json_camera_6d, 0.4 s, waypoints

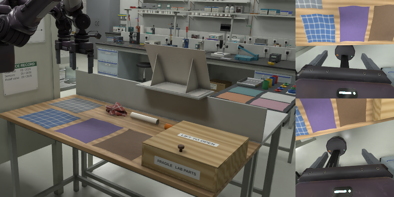R -297 -135 1422, -5 96 28, 75 22 -63, 110. L -444 -189 1690, -5 96 28, 75 22 -63, 110. Base. Camera 1544, 4 -96 -28
{"right": {"position": [-0.297, -0.135, 1.422], "rotation": [0.660, -0.179, 0.730, 0.750, 0.215, -0.626], "gripper": 0.110}, "left": {"position": [-0.444, -0.189, 1.690], "rotation": [0.660, -0.178, 0.730, 0.750, 0.215, -0.626], "gripper": 0.110}, "base": [0.000, 0.000, 0.000]}

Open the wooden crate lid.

{"right": {"position": [-0.298, -0.136, 1.423], "rotation": [0.660, -0.179, 0.729, 0.750, 0.215, -0.626], "gripper": 0.110}, "left": {"position": [-0.445, -0.190, 1.691], "rotation": [0.660, -0.179, 0.729, 0.750, 0.215, -0.626], "gripper": 0.110}, "base": [0.031, -0.022, 0.009]}
